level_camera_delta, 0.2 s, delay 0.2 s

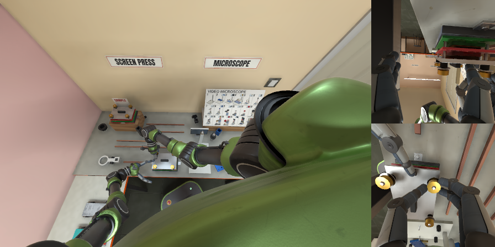R -221 923 299, 0 100 -1, -17 0 99, 20, tips 0 -19 146, 12 19 147, -12 17 147. L -250 950 177, 92 40 -1, 2 -2 100, 126, tips 0 75 145, 12 -74 147, -12 -74 147. Base. Camera 1021, 0 85 52, 100 0 0

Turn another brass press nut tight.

R500502501500500500481t500534481i500476489m500476489 L500502500498500500499t500498501i500500500m500500500 B500500500
